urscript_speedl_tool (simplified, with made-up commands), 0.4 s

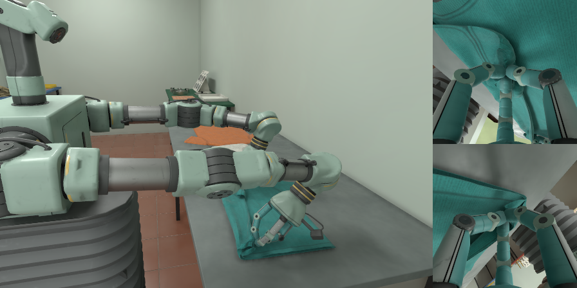R 116 443 543, -63 76 -15, -74 -65 -17, 0, tips 0 -5 142, 7 2 143, -8 1 143. L 97 439 836, -35 93 -8, 91 36 21, 1, tips 0 10 143, 8 -3 142, -8 -3 142. Base. Camera 473, 1 32 95, 100 -2 0

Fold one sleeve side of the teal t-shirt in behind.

right: speedl(in_tool([-0.005, 0.039, 0.004, 0.33, -0.02, -0.01]), a=5)
right: rq_move(225)
right: set_thumb([0.000, 0.000, 0.000])
right: set_index([0.000, 0.000, 0.000])
right: set_middle([0.000, 0.000, 0.000])
left: speedl(in_tool([-0.002, -0.073, -0.036, -0.17, 0.00, 0.00]), a=5)
left: rq_move(234)
left: set_thumb([0.000, 0.000, 0.000])
left: set_index([0.000, 0.000, 0.000])
left: set_middle([0.000, 0.000, 0.000])
set_base([0.000, 0.000, 0.000])
